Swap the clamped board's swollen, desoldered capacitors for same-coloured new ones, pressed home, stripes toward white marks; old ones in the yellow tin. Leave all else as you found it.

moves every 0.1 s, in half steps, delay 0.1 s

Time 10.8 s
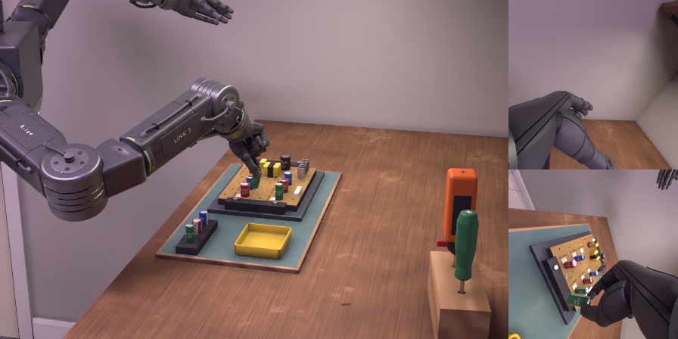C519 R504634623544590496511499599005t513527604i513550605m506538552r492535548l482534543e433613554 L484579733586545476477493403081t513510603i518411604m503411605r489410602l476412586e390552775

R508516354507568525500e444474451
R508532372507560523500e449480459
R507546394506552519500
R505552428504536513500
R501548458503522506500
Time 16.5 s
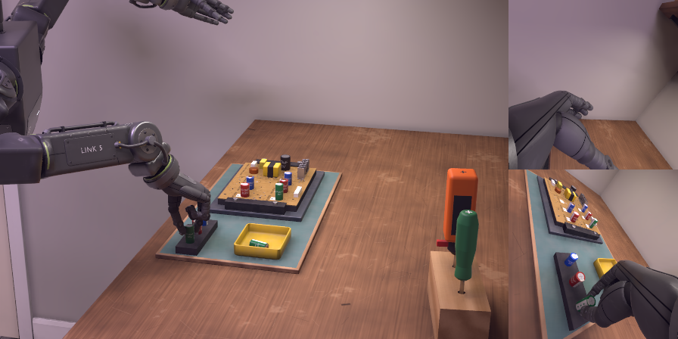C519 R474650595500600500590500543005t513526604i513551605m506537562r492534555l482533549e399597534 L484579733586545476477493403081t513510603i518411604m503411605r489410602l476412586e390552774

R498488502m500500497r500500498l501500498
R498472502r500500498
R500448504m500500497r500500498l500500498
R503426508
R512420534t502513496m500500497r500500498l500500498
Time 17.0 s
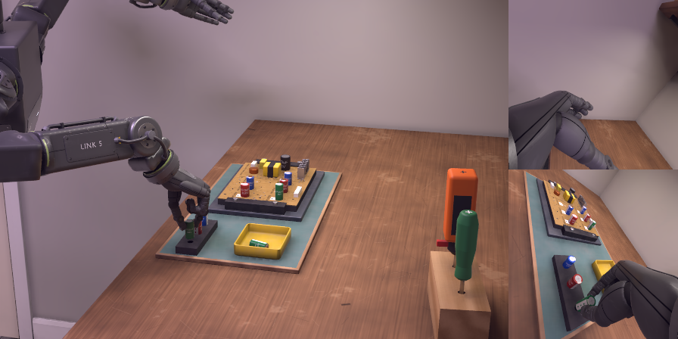C519 R474647595500600500590500543004t513527604i513550605m506537557r492533551l483533546e399596533 L484579733586545476477493403081t513510603i518411604m503411605r489410602l476412586e390552774

R524428563
R538448599500498500500e613566544
R549470625m500501498r500501499l500501499e639568568
R555484644e649540583
R558492652500498498500e645508595
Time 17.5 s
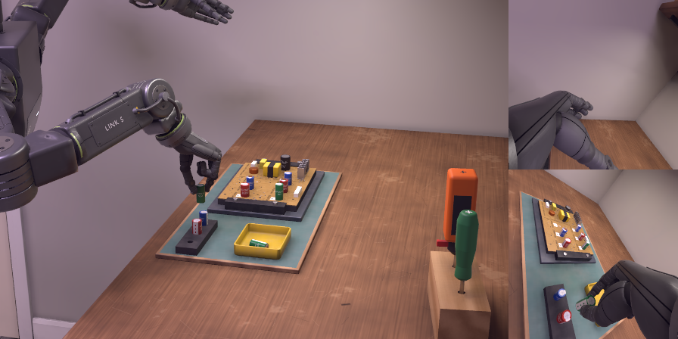C519 R480635608499600500590500543005t513527604i513550605m506537554r492533549l482533544e414605539 L484579733586545476477493403081t513510603i518411604m503411605r489410602l476412586e390552774

R557494654e635476599
R557496654r500501499l500501499e625454610
R559498655500498498500e614438619
R560498651e598444621
R557502642500498498500e583464625
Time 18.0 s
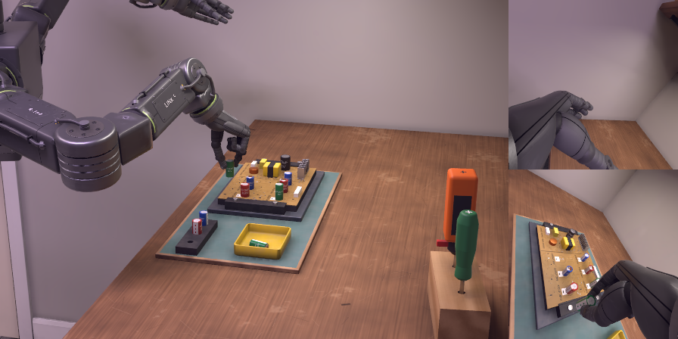C519 R492634639499600500590501544005t513527604i513550605m506538552r492535548l482534543e441602559 L484579733586545476477493403081t513510603i518411604m503411605r489410602l476412586e390552774

R550508631500498496500r499501499e567486623
R538530601e546510598
R526550570e528526570
R513562538e512530536
R506560515
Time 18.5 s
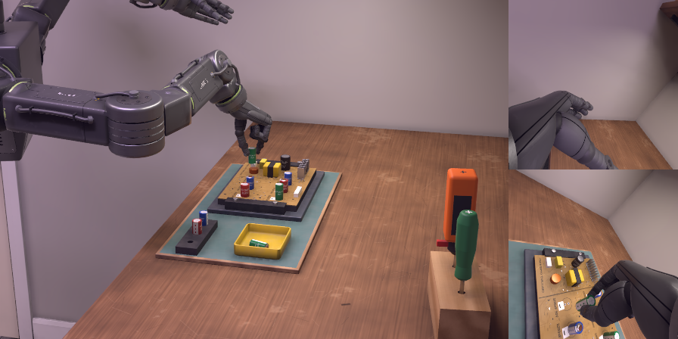C519 R502637663500600499589500545005t513527604i513550605m506538552r491536547l482535543e454598581 L484579733586545476477493403081t513510603i518411604m503411605r489410602l476412586e390552774

R502542502
hold
hold
hold
hold
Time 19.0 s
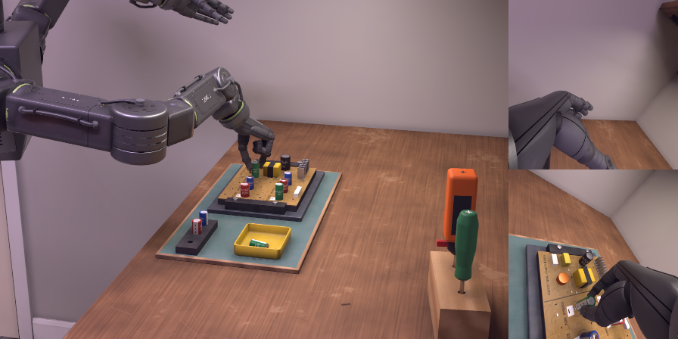C519 R503645665501600500589499545005t513527604i513550605m506538552r491536547l482535543e455602583 L484579733586545476477493403081t513510603i518411604m503411605r489410602l476412586e390552775

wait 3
R498500498
hold
hold
R497500496500494500500
R497502496500490500500
R496504498
R498506498500494502500
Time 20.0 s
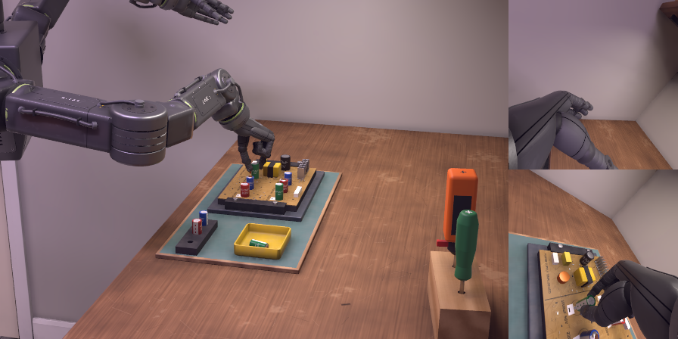C519 R503646664501600500588499547005t513527604i513550605m506538552r491536547l482535543e454602582 L484579733586545476477493403081t513510603i518411604m503411605r489410602l476412586e390552775

R498508500
R498508500
hold
hold
hold
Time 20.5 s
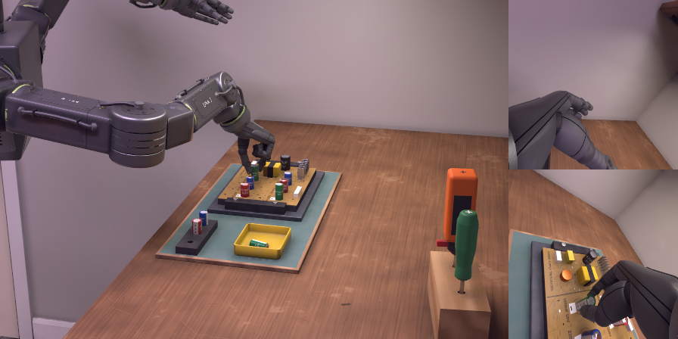C519 R503647665500600500587500550005t513527604i513550605m506538552r491536547l482535543e454603582 L484579733586545476477493403081t513510603i518411604m503411605r489410602l476412586e390552775

hold
R498502498t501517494i503485494
R498504498t503526488i505476488m500500501r500500501
R498508498t503530485i506472485
R498512498t503530485i505471484
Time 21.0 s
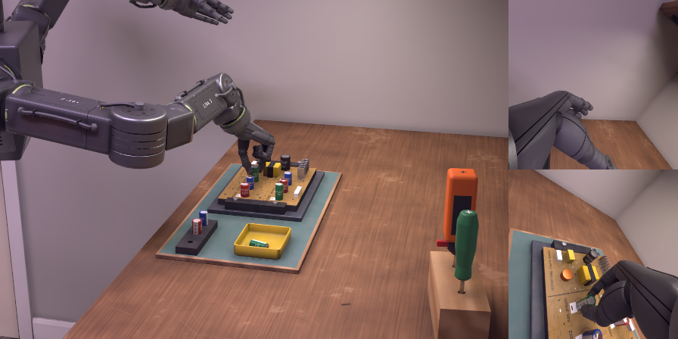C519 R503648665500600500587500550004t513528604i513550605m506538553r491536547l482535543e454603582 L484579733586545476477493403081t513510603i518411604m503411605r489410602l476412586e390552775

R498516498i506471484r500501499
R498518498500500500500m500500499
hold
hold
R498508498
R498502498
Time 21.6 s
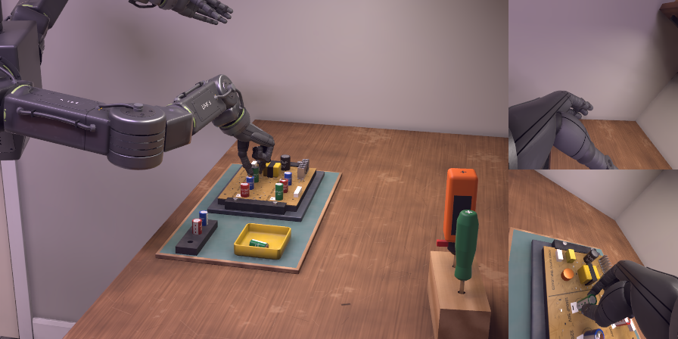C519 R503648665501600500587499550003t513529604i513550605m506538552r491536547l482535543e454604582 L484579733586545476477493403081t513510603i518411604m503411605r489410602l476412586e390552774

hold
R498502498
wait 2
R498500498t503522491i504477490
R498498498t503517494i503483493
R498496498t502512496i502487495
R498496498t501509497i501489496
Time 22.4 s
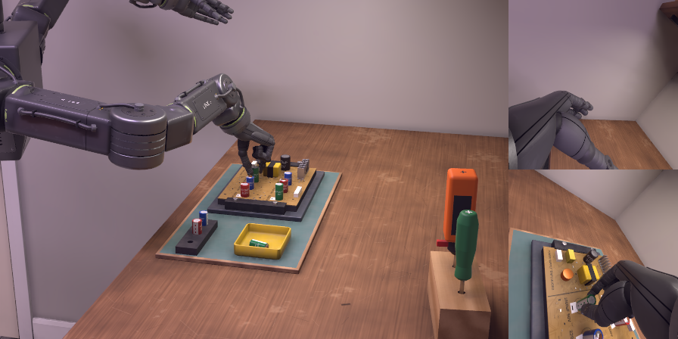C519 R503648665500600500587500550004t513528604i514551605m506538552r491536547l482535543e454604582 L484579733586545476477493403081t513510603i518411604m503411605r489410602l476412586e390552775

Rt501508498i501491498
Rt501506498i501493498m500500501
R498496498t501505499i501494499r500499501l500500501
Rm500500502r500499502
Rt500504499i500495498m500499503l501500502
Rt500504499r500499502l501499502
R498494498t500503499i500497499
R498480498t500501500i500499500m500501499r500500499l500500499
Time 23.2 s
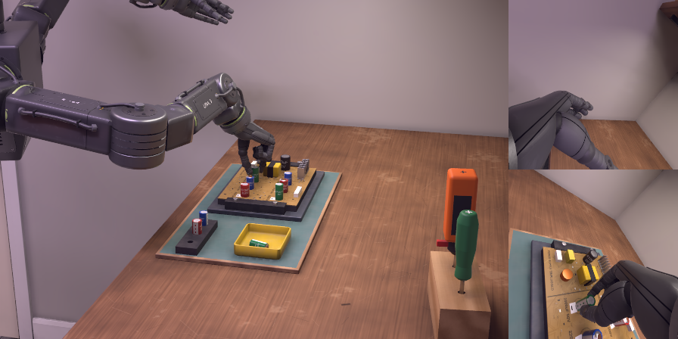C519 R503648665500600500587500550005t513527604i513551605m506537555r491535549l482534545e454603582 L484579733586545476477493403081t513510603i518411604m503411605r489410602l476412586e390552775

R501462494498498498500t500499500i500500501m500500499
R507454489487484490500t500499500i500501500
R516458482474468481500t500498500i500502500m500500499
R525472475463456471500t500493500i500507499m500500502r500499502l500499502
R530486467458448465500i500508500r500498503l500499503
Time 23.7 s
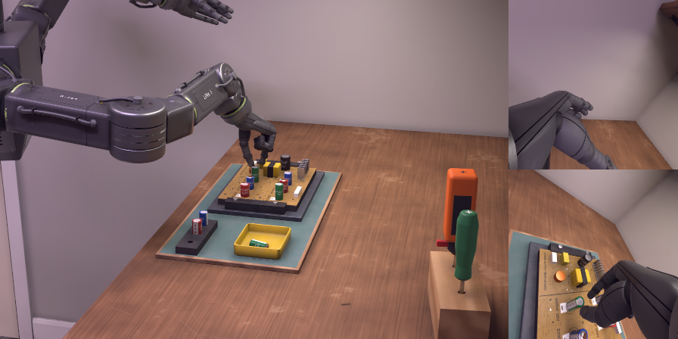C519 R504642663504600495583499556007t513525604i513553606m506537555r491535548l482534544e454600582 L484579733586545476477493403081t513510603i518411604m503411605r489410602l476412586e390552775

R531494464459444459500i500506500m499499506r500499505e496478485
R531500462461442455500m499500505l501498503e489484472
R531504460464440451500m499500505r500500503l501499502
R529510459468442450500m500500502l501499502
R525518465475452457500m500500502r500500502
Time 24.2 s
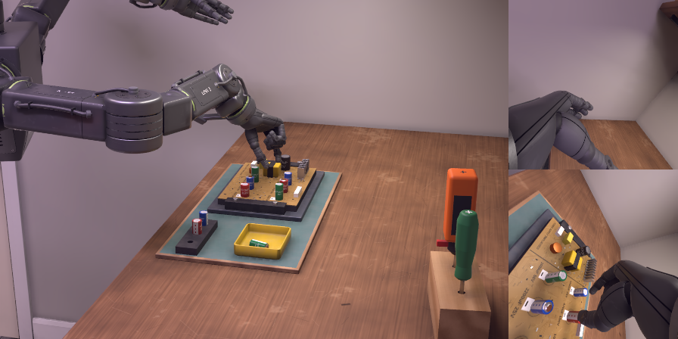C519 R512640656537589476556499583017t513519604i513560606m505536560r492534553l482532548e453596578 L484579733586545476477493403081t513510603i518411604m503411605r489410602l476412586e390552774

R517526474484464468500l500500501
R508522485490478481500
R503514490l500501501
R500506496499496496500
hold
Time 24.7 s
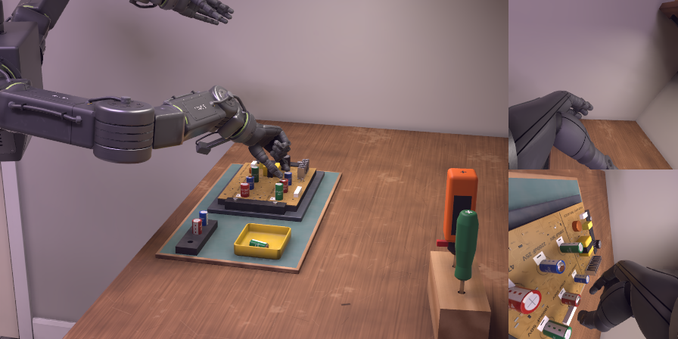C519 R516643651561576477534500594017t513519604i513560606m505536562r492534555l482532549e450598572 L484579733586545476477493403081t513510603i518411604m503411605r489410602l476412586e390552775

hold
R498498500
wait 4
R498498500
hold
hold
R498506500
R498514500t500503500i500495499
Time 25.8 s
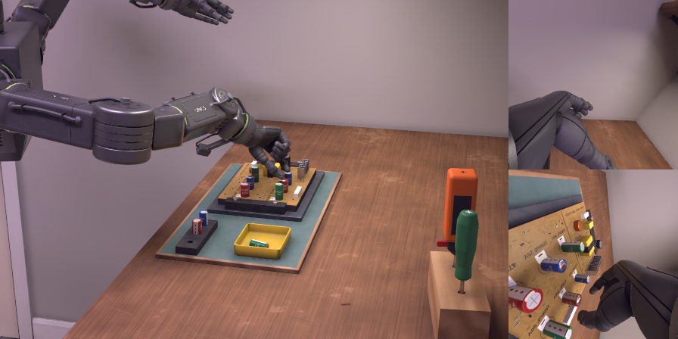C519 R517644651562576478534500594017t513519604i513560606m505536562r492534555l482533550e450599572 L484579733586545476477493403081t513510603i518411604m503411605r489410602l476412586e390552774

R498524500t500505500i500493499
R498528500i500494500
R498526500t500504500i500496500
R498520500t499504500i500496500
Ri500495500
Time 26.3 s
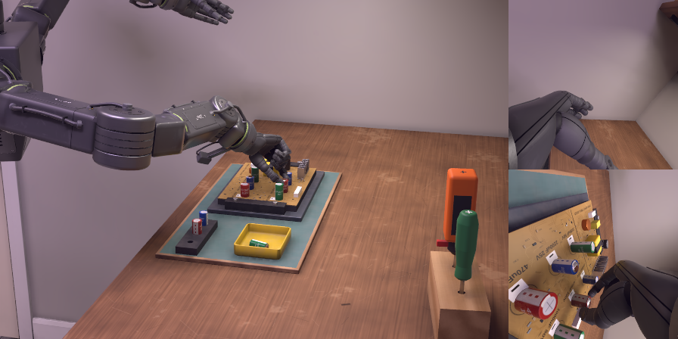C519 R517648651562576478534500594010t513524604i513554605m505536562r492534555l482533550e450601572 L484579733586545476477493403081t513510603i518411604m503411605r489410602l476412586e390552774

Rt500499500i500495500
R498502500t501504499i500496499
Rt502512496i502490496m500500498r500500498l500500499
Rt503520493i503484493m500500497l501500498
Rt503520493i503483493r500500497
R498498500i503483493m500500497l501501498
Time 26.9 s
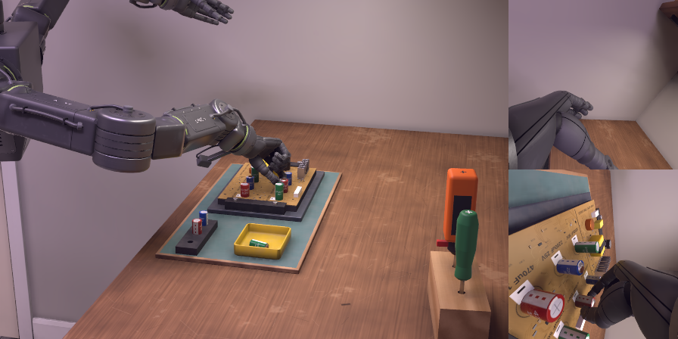C519 R517650651562576478534500594006t512526604i513551605m505537560r492534554l482533548e450602573 L484579733586545476477493403081t513510603i518411604m503411605r489410602l476412586e390552774

R498492500m500500497r500500498l501500498
R498480500r500500498l500500498
R498460500m500500497r500500498l500500498
R497440496500498502500
R495432477501490508500m500500498r500500498l500500498e491452477
R496432453504484515500m500500498r500500498e477444459 Le504500499
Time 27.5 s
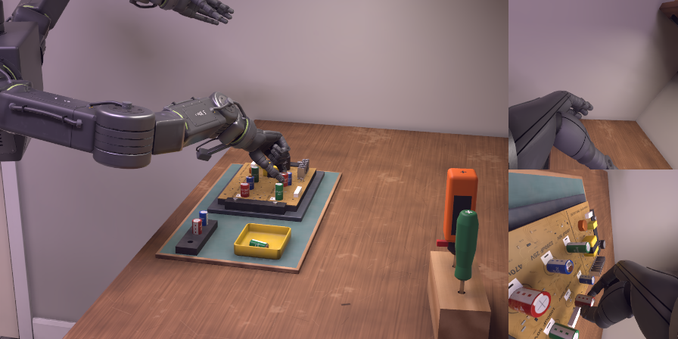C519 R517646651562576478534500594005t513526604i513551605m505537556r492534551l482533546e450600572 L484579733586545476477493403081t513510603i518411604m503411605r489410602l476412586e390552774

R493448414505474523500
R489468382506468529500
R488482353508462533500m500501498r500501499l500501499
R486492341508458535500
R486500341507456537500
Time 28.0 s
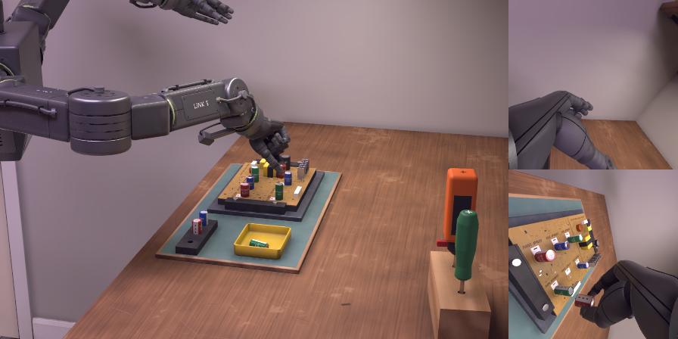C519 R515636634551585489517502599006t513526604i513551605m505537554r492534549l482533544e442591560 L484579733586545476477493403081t513510603i518411604m503411605r489410602l476412586e390552775

R485510349506456535500
R486526369504460533500
R487540394501466528500r500501499l500501499
R491550426500476520500
R493550457498484514500e509514511
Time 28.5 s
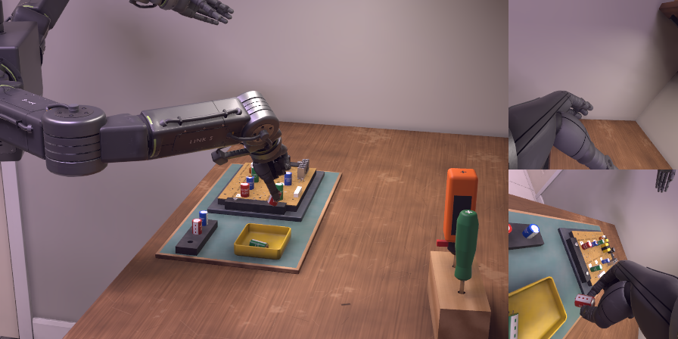C519 R512640606532595503489500599006t513526604i513551605m505538552r492535548l482534543e435596553 L484579733586545476477493403081t513510603i518411604m503411605r489410602l476412586e390552775

R495536479
R497520492
hold
hold
hold
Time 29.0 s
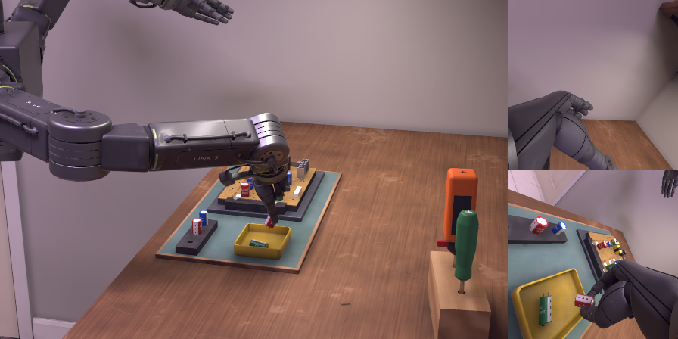C519 R511647601525597505482500598006t513526604i513551605m505538552r492535547l482535542e437598554 L484579733586545476477493403081t513510603i518411604m503411605r489410602l476412586e390552775

hold
R496512498
R494526497t501514496i502486495r500501500
R494536497t500505499i500495499r500501500
R494536499t500499500i500501500r500499500
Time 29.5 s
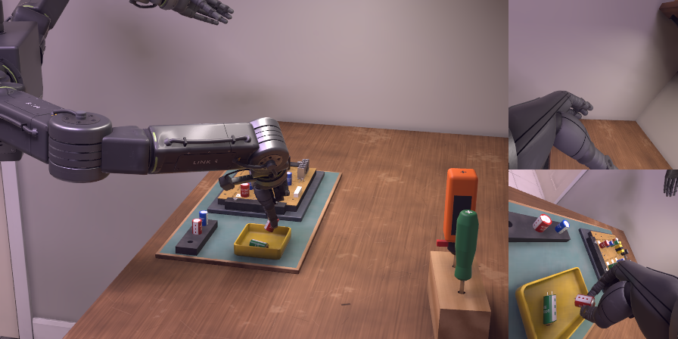C519 R511649600525597505482500598006t513526604i513551605m505538552r492536547l482535542e436599554 L484579733586545476477493403081t513510603i518411604m503411605r489410602l476412586e390552775

R496526500t500499500i500501500r500499500
Rt500498500i500502500
Rt500498500i500502500
Rt500498500i500502500
Ri500502500m500500501r500500501l500500501
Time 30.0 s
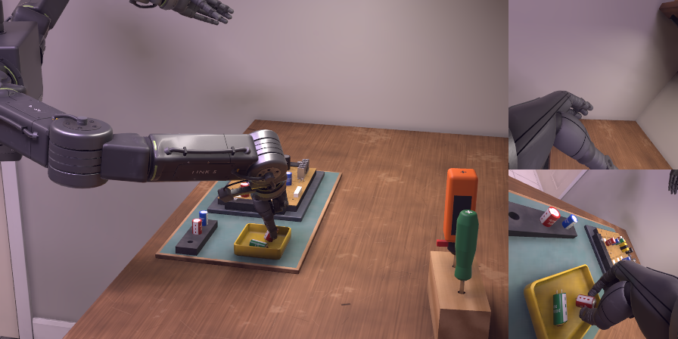C519 R510654600525597505482500598011t512523604i513554605m505538552r492535547l482535542e436601554 L484579733586545476477493403081t513510603i518411604m503411605r489410602l476412586e390552775

Ri500502500m500499504l501498502
Ri500502500m500500505r500499505l500499503
Rm500499504r500499504l500499505
R498486500m500500502l500499505
R498468500t500499500i499501500m500498504r500500502l500500503
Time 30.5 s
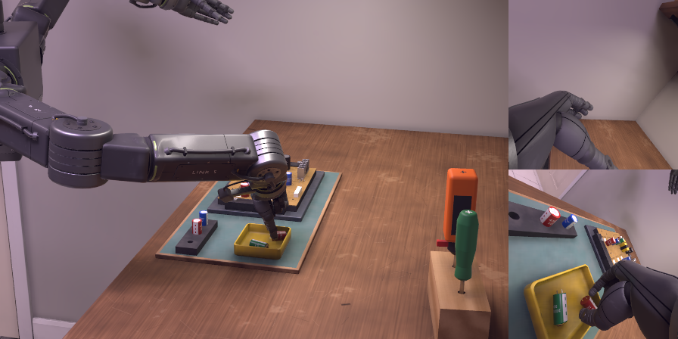C519 R510654600525597505482500598013t512522604i513557605m505537557r492534551l482534546e436601554 L484579733586545476477493403081t513510603i518411604m503411605r489410602l476412586e390552775

R490452501500498504500t500497500i499503500
R477444503497494508500i500503500m500499503r500500502l500500501
R457448507497492512500i500502500r500500503l501499502
R432460510496488516500m500501501e484476482
R404476512495486522500m500501501
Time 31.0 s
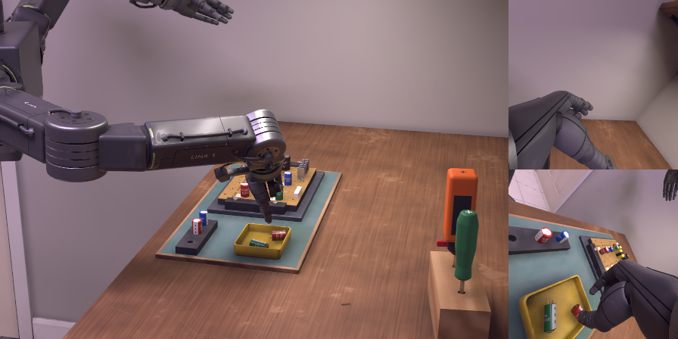C519 R506645601521598504479500598016t512519604i513560605m505535561r492534554l482533550e435598553 L484579733586545476477493403081t513510603i518411604m503411605r489410602l476412586e390552775

R381488515495482526500m500501501
R373496516493482527500m500501501
R375504517493482527500
R398512513493486521500
R428522511496490516500
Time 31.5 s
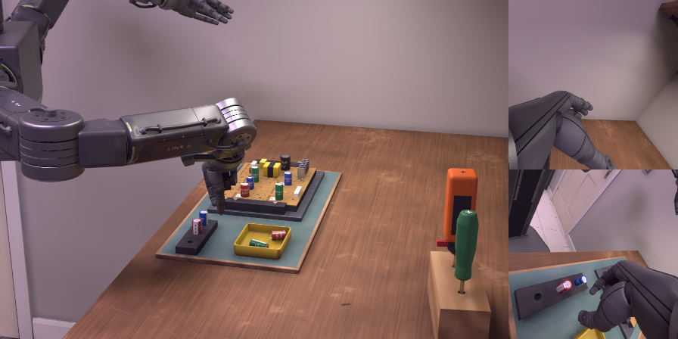C519 R484643604505600501468500595017t512519604i513560605m505537562r492534555l482532550e428596547 L484579733586545476477493403081t513510603i518411604m503411605r489410602l476412586e390552775

R457522507
hold
hold
hold
hold
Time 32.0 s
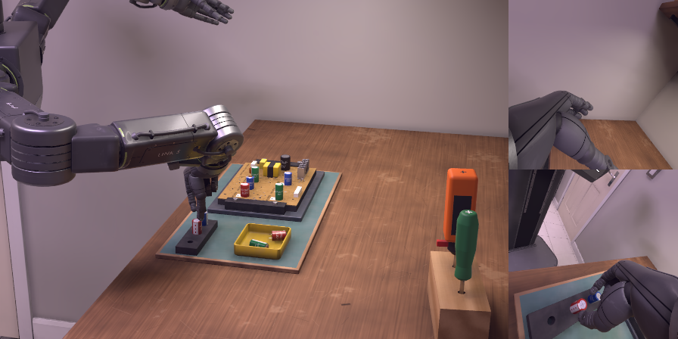C519 R477646605500600500465500594017t512519604i513560605m505537562r492534555l482532550e425597545 L484579733586545476477493403081t513510603i518411604m503411605r489410602l476412586e390552775

hold
R498506500
R496514500t500502500i500497500
R496522500t500505500i500494500
R498526500
R498524502t500504500i500494500
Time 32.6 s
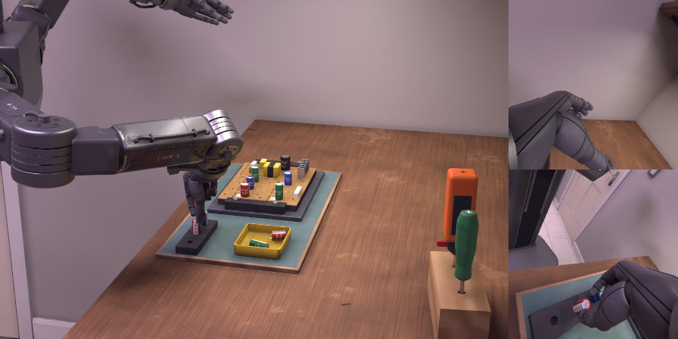C519 R476648605500600500465500594014t512521604i513558606m505537562r492534555l482532550e425597545 L484579733586545476477493403081t513510603i518411604m503411605r489410602l476412586e390552775

R498518502t500504500i500494500
R498510500i501494500
Rt500499500i500498499
R498502500t501505499i501494498m500500499l500500499
Rt501510497i502489496m500500497r499500497l500500498
